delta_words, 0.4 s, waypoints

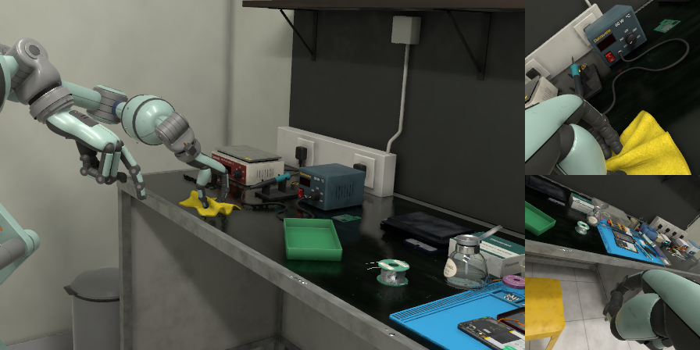R -241 267 945, 1 100 0, 99 -1 -10, 0, tips 33 78 94, 29 109 121, 5 40 64, -10 38 59. L -109 444 1534, 1 100 2, -80 2 -60, 19, tips 15 -28 124, 24 -60 125, 6 -64 125, -10 -41 63. Camera 460, 1 23 97, 100 -4 0

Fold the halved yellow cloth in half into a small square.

R right 1t500500500i500500500m500500500r500500500 L right 3 down 3 away 2 tipaway 1 close 1t500500500i500499500m500499499r500500501
